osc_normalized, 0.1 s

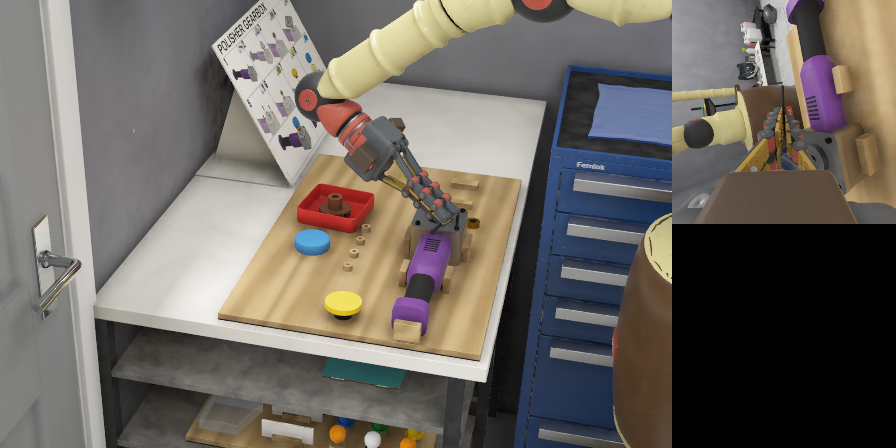R 497 -25 118, -79 36 -49, 46 -18 -87, 3. Base. Camera 385 1549 943, 15 -87 -48, -98 -19 2

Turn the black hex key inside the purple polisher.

[0.017, -0.013, 0.000, -0.001, 0.001, -0.153, 0.99, 0.000, 0.000, 0.000]
